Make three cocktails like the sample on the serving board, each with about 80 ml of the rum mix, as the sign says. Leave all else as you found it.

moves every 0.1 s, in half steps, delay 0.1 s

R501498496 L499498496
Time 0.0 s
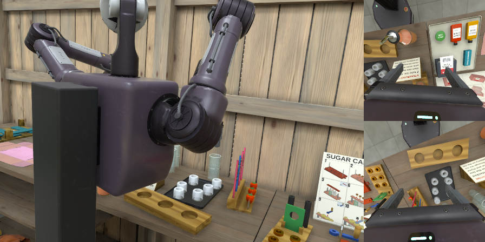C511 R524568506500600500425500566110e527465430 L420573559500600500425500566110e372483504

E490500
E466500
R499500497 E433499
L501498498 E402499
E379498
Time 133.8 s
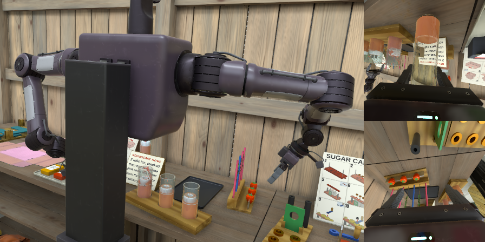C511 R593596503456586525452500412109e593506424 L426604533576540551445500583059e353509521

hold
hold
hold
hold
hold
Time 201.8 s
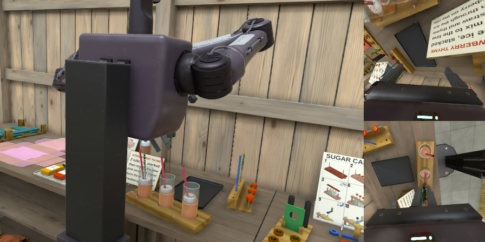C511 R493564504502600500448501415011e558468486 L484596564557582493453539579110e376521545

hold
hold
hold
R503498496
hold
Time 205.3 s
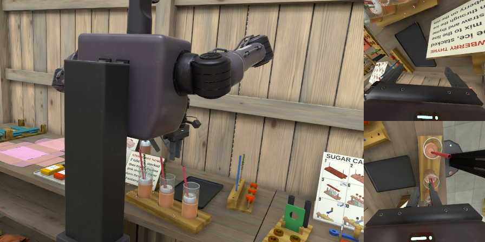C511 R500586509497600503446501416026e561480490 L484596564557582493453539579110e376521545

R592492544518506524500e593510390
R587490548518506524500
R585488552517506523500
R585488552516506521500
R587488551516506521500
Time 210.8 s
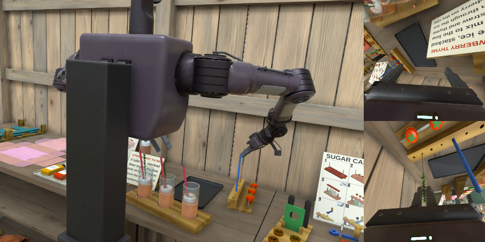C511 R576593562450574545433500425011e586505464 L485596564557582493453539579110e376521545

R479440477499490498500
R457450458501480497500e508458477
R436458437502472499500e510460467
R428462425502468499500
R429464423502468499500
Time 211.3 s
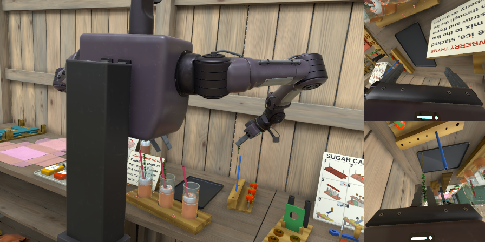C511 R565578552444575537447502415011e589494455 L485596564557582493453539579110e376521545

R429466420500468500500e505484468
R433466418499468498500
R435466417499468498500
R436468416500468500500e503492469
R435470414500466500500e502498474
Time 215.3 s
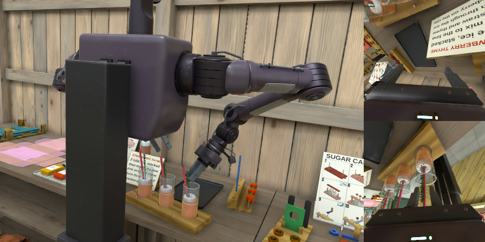C511 R512597487442579480532499405026e591501450 L485596564557582493453539579110e376521545

hold
R508488502
R519476506502500499516
R537460510502498499500
R554454516502496499500
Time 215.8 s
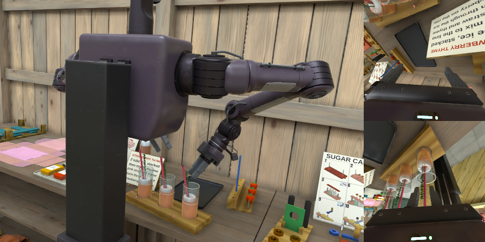C511 R515594488442579480532500405026e592500448 L485596564557582493453539579110e376521545

R575474525508486498500
R591502530512476496500
R599518531515472494500e495496521
R596524530517470493500e494500526
R594524531518470490500e493504529
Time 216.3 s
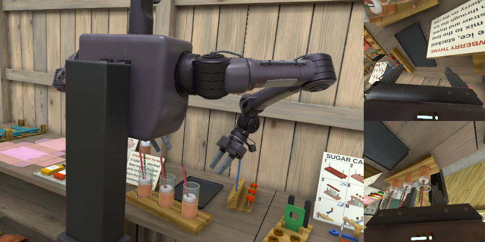C511 R538591496448583478549508413042e591495447 L485596564557582493453539579110e376521545

R594524535517470489500e492504536
R592526539516470487500e485496549
R591526546515472485500e482494555
R590524553513474486500e482510555
R587526555513476486500e477516558
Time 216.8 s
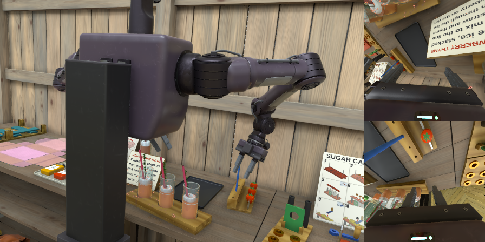C511 R565599508464591479572512431042e589494457 L485596564557582493453539579110e376521545

R583528560514476483500e473518560
R577530563514476483500e472528561
R567538569516476482500e464538560
R551544573516476480500e463542561
R525550571515476478500e461548553
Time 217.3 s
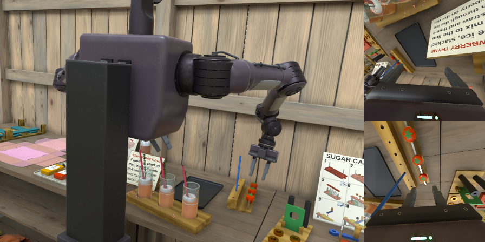C511 R586608526482597484587508451042e582501472 L485596564557582493453539579110e376521545

R503552564515478481500e462550548
R493540545510484485500e469538535
R490524528507490492500
R494512510504496495500
hold
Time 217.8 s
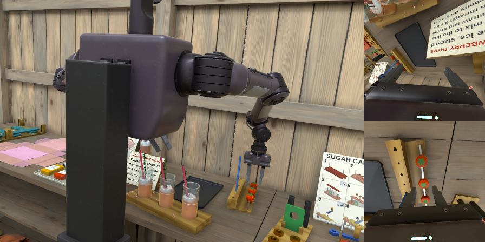C511 R587618540497600492594500466042e574510482 L484596564557582493453539579110e376521544

hold
hold
hold
R498512496
R497526495
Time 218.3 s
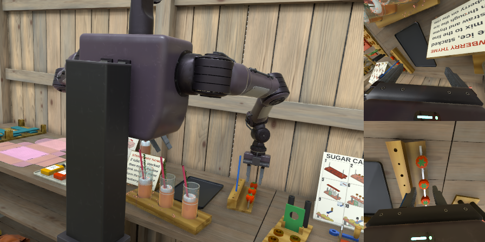C511 R587619540497600492594500466042e574510482 L485596564557582493453539579110e376521545

R498540492
R498546492500500500500
R498542492
R500530496
R498514496
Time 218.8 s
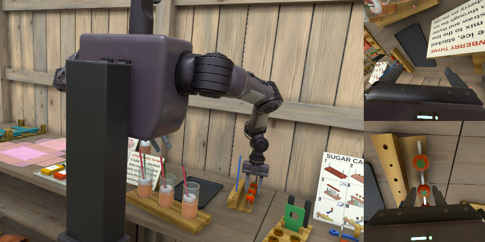C511 R587630539497600492594500466042e570518484 L485596564557582493453539579110e376521545

hold
hold
R500498496500500500497
R500498496500500500496
hold
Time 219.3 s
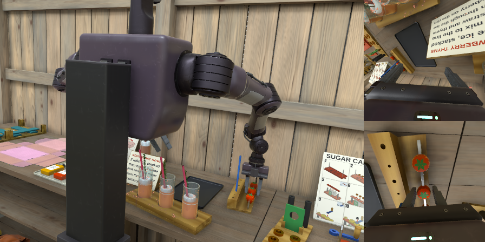C511 R586631539497600492594500466042e569519485 L484596564557582493453539579110e376521544

hold
hold
R498498496500500500497
hold
R500498496500500500497
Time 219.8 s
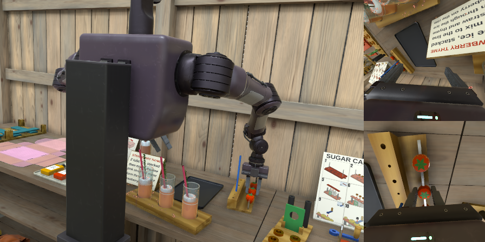C511 R586631539497600492594500466035e569519485 L484596564557582493453539579110e376521545

hold
hold
hold
hold
hold
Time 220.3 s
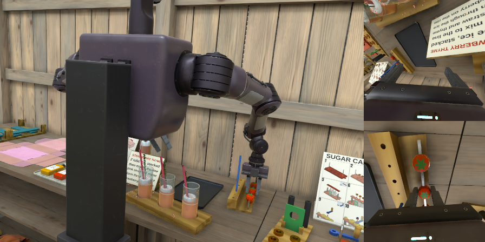C511 R586631539497600492594500466032e569519485 L484596564557582493453539579110e376521545

hold
hold
R501498493
hold
hold
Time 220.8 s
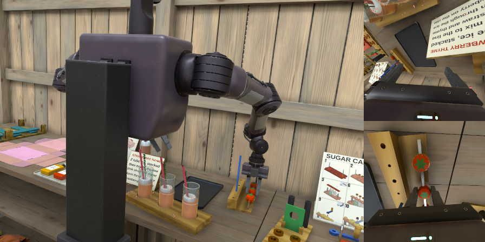C511 R586631539497600492594500466032e569519484 L484596564557582493453539579110e376521545

hold
R501484497
R500466496
R499444494
R500424491501502502500
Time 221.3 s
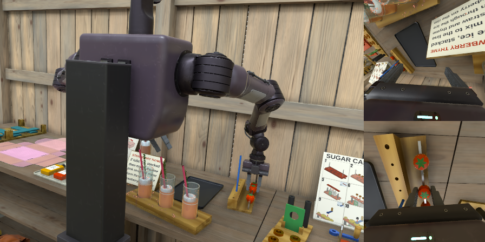C511 R586626539497600492594500466032e571517483 L484596564557582493453539579110e376521545

R502408483502508504500
R503400476501512506500
R494396472503514510500
R481396469504516512500
R463402465504520512500
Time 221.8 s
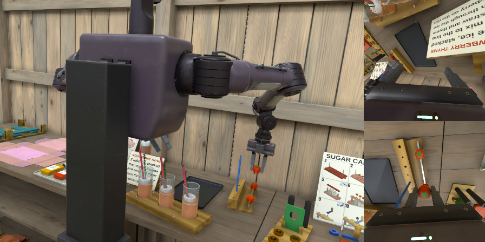C511 R586600534491599495590506457032e582501471 L485596564557582493453539579110e376521544

R446412463504522512500e523462442
R427428462503524510500
R414442463501526511500e515480451
R403458464501526511500e510486460
R398472467503524510500e509496466
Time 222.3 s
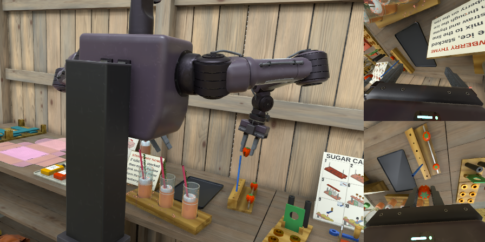C511 R568579524482598502577516438032e590492453 L485596564557582493453539579110e376521545

R394482469502524508500e504504482
R393486471499526507500
R391488475499526507500
R392488477498526505500
R392490481497526504500
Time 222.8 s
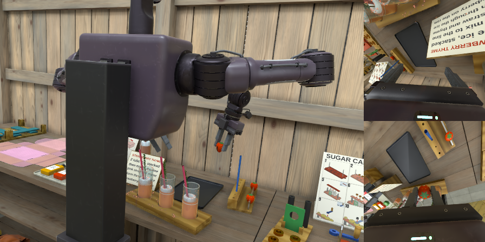C511 R539575517477597508559521422032e591492448 L485596564557582493453539579110e376521545

R392492486499526503500e482496555
R391492491496526502500e474492573
R391494493496526500500e460494590
R392498497494528497500e449496603
R394502501491528496500e432498610
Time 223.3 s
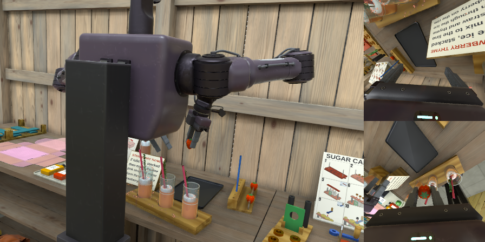C511 R508573514479597511538518409032e585491465 L485596564557582493453539579110e376521545

R394510503491528496500e417500607
R396520502490526494500e406492599
R402536496487524493500e397492587
R414552492487522493500e396510572
R431566490490520494500e411536555
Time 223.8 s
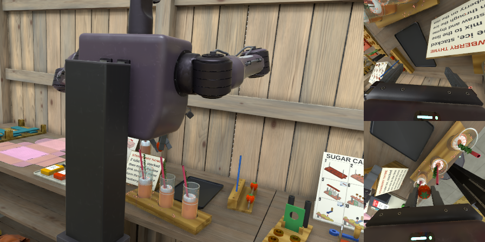C511 R480580515487599504515506401032e560490493 L484596564557582493453539579110e376521545

R448572487493514495500
R468558488495508496500
R485536492497504499500
R495516496500502500500
hold
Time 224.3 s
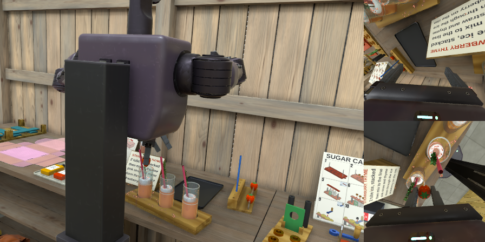C511 R469595513491600500505500400032e543499503 L484596564557582493453539579110e377521545

hold
hold
hold
hold
hold
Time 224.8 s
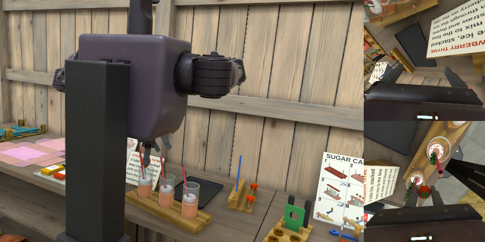C511 R469595513492600500505500400032e543500503 L484596564557582493453539579110e376521545

hold
hold
R502510499
R502520499500502500500
R502524499
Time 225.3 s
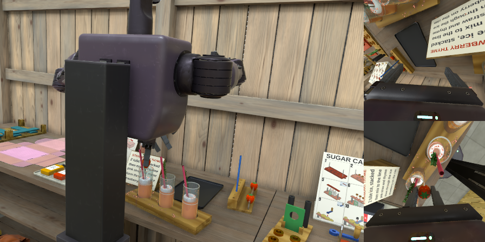C511 R469597513492600500505500400032e543500503 L484596564557582493453539579110e376521545

R501524497
R501524497
R503522496
R503520496
R501516497498500501508
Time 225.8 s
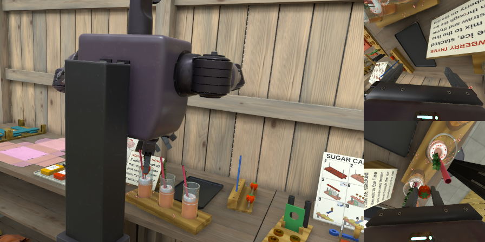C511 R470604513492600500504500400032e542504503 L484596564557582493453539579110e376521545

R501510497
hold
hold
hold
hold
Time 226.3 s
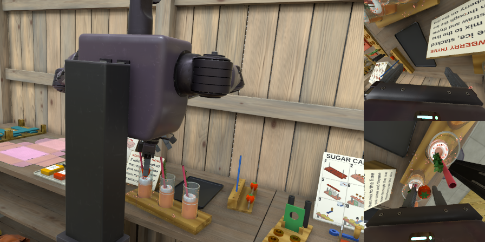C511 R470606513491600499504499400040e542506503 L484596564557582493453539579110e376521545

R501484497
R504468498
R511446503502498499500
R522430511503494501500
R547442529503486501500e538450482
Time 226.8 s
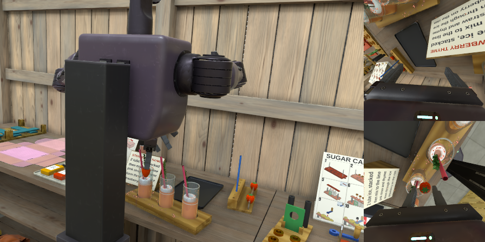C511 R471597514491600500505500400040e544502503 L484596564557582493453539579110e376521545

R573462547504478500500
R587474548506472499500
R593480541506470499500
R598488526505470497500
R603496510504470498500
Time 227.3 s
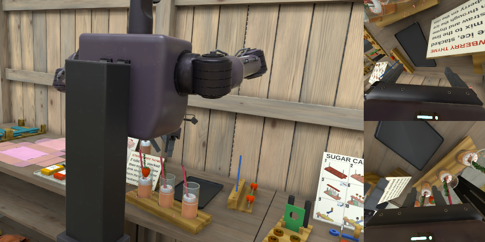C511 R493588526492600502528504404040e558491495 L485596564557582493453539579110e377521545

R601504498504468498500
R602514490505466497500e549488451
R602524486504466495500e546488450
R600528482503466496500e539496454
R596534480502464495500
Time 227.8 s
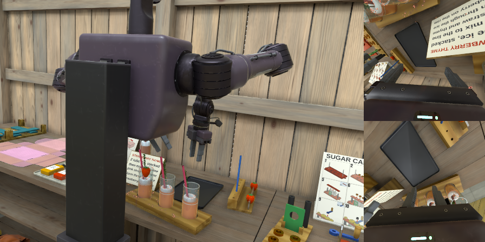C511 R521592525494600503557506418040e573487481 L484596564557582493453539579110e376521545

R596538480503464494500
R595540483502466495500
R595542487502468495500e531530461
R594544492503470496500e532546458
R595544494502472495500e526550463
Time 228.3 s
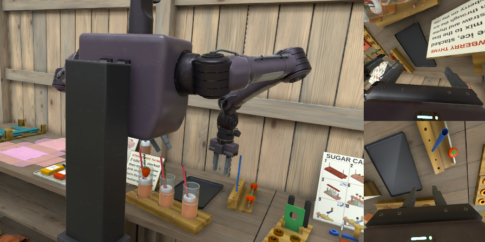C511 R548603521497600503580504441040e583490469 L484596564557582493453539579110e376521545

R596542500502474495500e520552469
R592542502502476495500e513546477
R588542502500478496500
R580536505501480497500
R557526505501486497500
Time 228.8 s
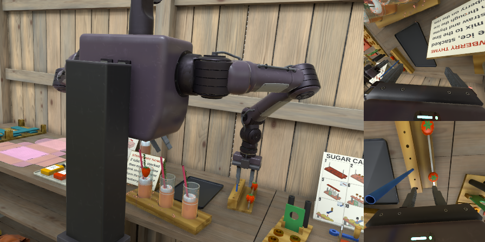C511 R573615522500600503592501461040e588502461 L485596564557582493453539579110e376521545

R535516502501492497500
R513506500
hold
R499498498
hold
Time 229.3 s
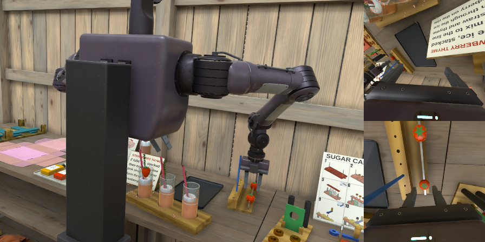C511 R580619523501600503594500466040e588504461 L485596564557582493453539579110e376521545

hold
hold
hold
R496498497
hold
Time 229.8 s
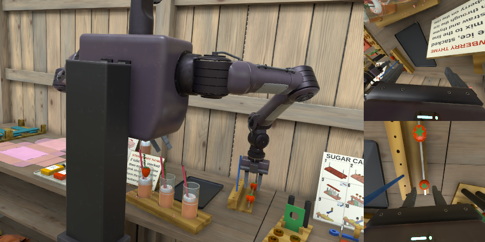C511 R580619523501600504594500466040e588504461 L485596564557582493453539579110e376521545

hold
R499500498
hold
R499500498
R499510498
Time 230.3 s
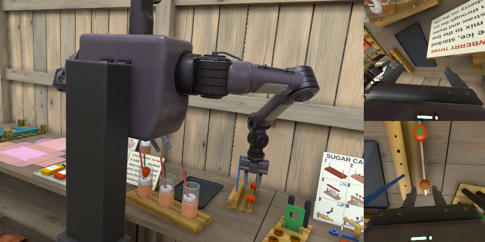C511 R580619523501600504594500466040e587504461 L485596564557582493453539579110e376521545

R501524497500498500500
R501540497
R501548497
R502542499e491538509
R500530500e493532504
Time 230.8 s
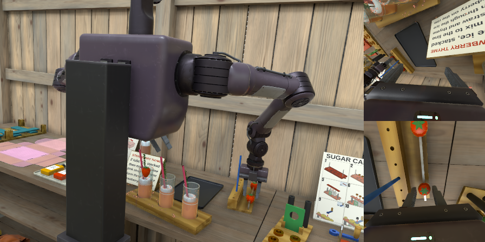C511 R581628523501600503594500466040e586508464 L485596564557582493453539579110e376521545

R499516498
R499502498
hold
R501498497502500499497
R501498497500500500496
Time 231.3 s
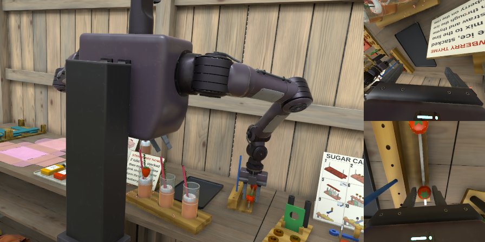C511 R580631523501600504594500466040e585513464 L485596564557582493453539579110e376521545

R498498496500500500500
R499498498
R499498498500500500497
hold
hold
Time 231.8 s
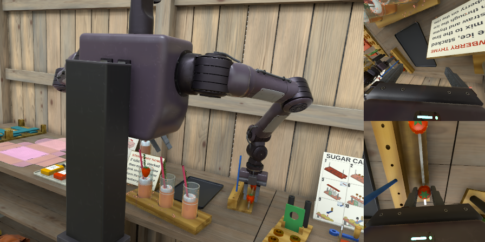C511 R580631523501600504594500466034e586513464 L485596564557582493453539579110e376521545

hold
R501484497
R498468496
R491450496
R477438495500502500500
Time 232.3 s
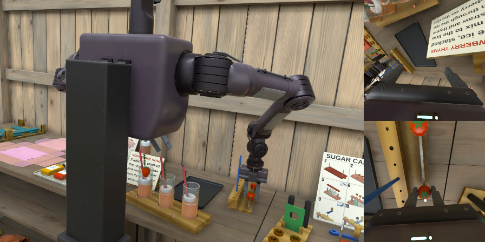C511 R580627523501600504594500467034e586511463 L485596564557582493453539579110e376521545

R447438486500504500500
R420446478500504500500
R407452475500504500500
R404454475500504500500
R403458473498504501500e494486519
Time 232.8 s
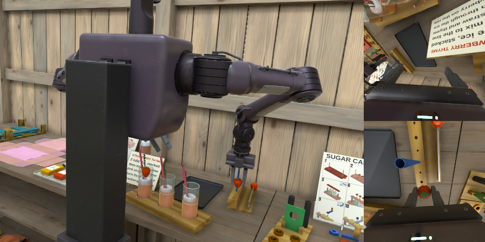C511 R562611518501600504593500463034e589504458 L484596564557582493453539579110e376521545

R402460471498504501500e488486529
R402464471e485490535
R401466469500502500500
R400470470
R399474468
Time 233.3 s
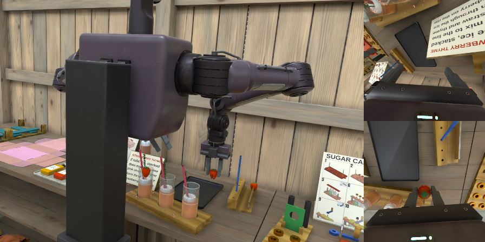C511 R534601511502600504592500461034e586501465 L484596564557582493453539579110e376521545

R399478468
R399482468e445488575
R401486469e434478579
R411488471e429476570
R435492476e444474551 Le505498504
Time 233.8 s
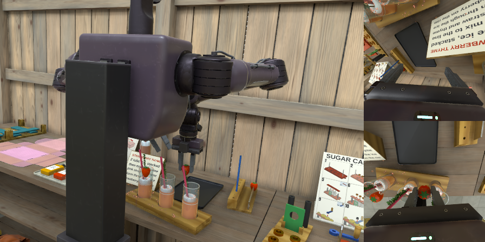C511 R507596503502600504592500461034e573499484 L484596564557582493453539579110e376521545

R462494484498502501500e463484529
R484496491
hold
hold
hold
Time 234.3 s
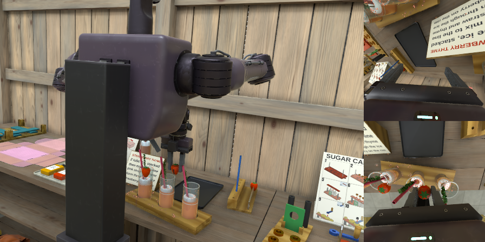C511 R499595500502600503592500460034e564495491 L485596564557582493453539579110e377521545

hold
R499508498
R500520500
R503524501502498499500
R503524501
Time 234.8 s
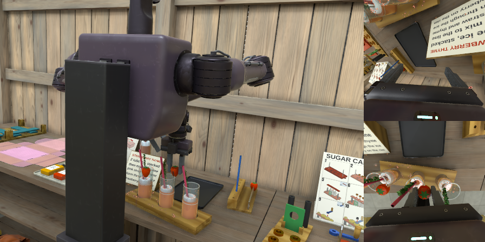C511 R499598501502600503592500460034e563497492 L484596564557582493453539579110e376521545

R499524498
R501522497
R501520497
R501516497501500502507
R501508497
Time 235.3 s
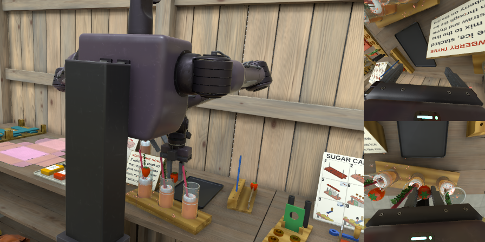C511 R499605501502600503592500461034e562501493 L484596564557582493453539579110e376521545

hold
hold
hold
hold
R500486496
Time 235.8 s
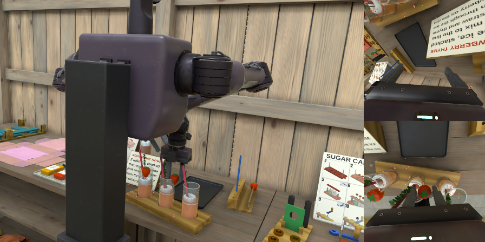C511 R499605501501600504592500461041e563502493 L484596564557582493453539579110e376521545

R501470497
R506446499
R516430505502500499500
R545444524503498496500
R573464542504498495500
